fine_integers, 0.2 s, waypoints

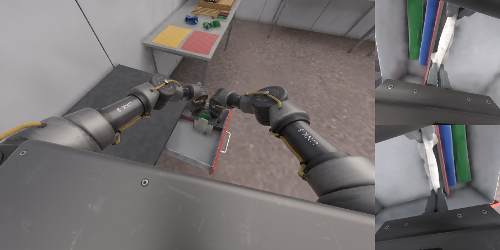R 586 -60 779, 13 -2 -99, 98 -17 13, 3. L 608 49 780, 14 -3 -99, -98 16 -14, 4. Base. Head 12 60. Camera 116 13 1522, 49 10 -87, 21 -98 0
58599,-6033,77925,23211,19616,1296,323,60812,4919,77994,-19750,23266,-1709,401,0,0,0,2098,10479

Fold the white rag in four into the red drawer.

56452,-5666,76130,23221,19586,1312,0,58534,5336,76178,-19732,23267,-1731,52,1,0,1,2102,10477
